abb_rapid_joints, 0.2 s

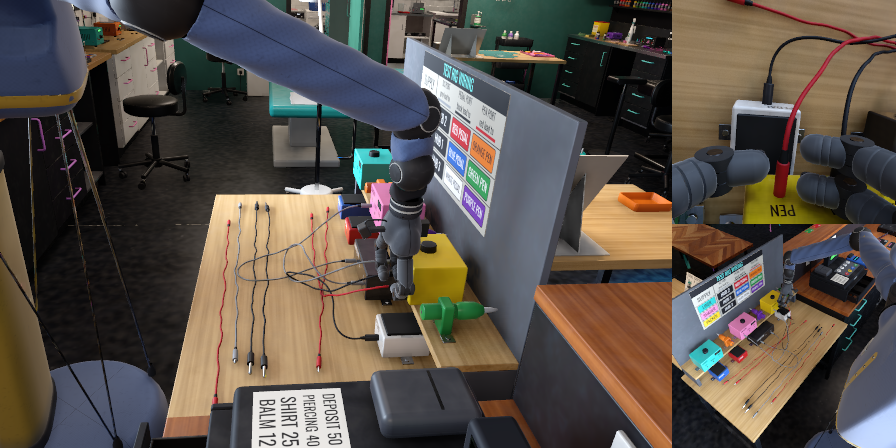R joints 83 66 -109 78 -61 10 23, 735 -659 941, 3 15 -99, 17 97 15, 20, tips 0 -22 158, 15 20 160, -15 20 160. Torso joints 918. Base. Camera 304 -1469 1501, 32 85 -43, 94 -33 5
MoveAbsJ [83.2,65.8,-108.7,77.8,-61.1,10.0,23.2], vmax, fine, tool0;
g_MoveTo 20.0;
Set_thumb [0.0,-22.0,158.3];
Set_index [15.2,20.5,160.0];
Set_middle [-15.2,20.4,159.8];
Set_torso [918.0];
Set_base [0.0,0.0,0.0];

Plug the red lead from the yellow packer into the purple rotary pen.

MoveAbsJ [84.5,67.4,-108.1,80.4,-62.7,9.2,23.9], vmax, fine, tool0;
g_MoveTo 20.6;
Set_thumb [0.0,-22.1,158.9];
Set_index [15.2,20.7,160.5];
Set_base [-0.1,0.0,0.0];
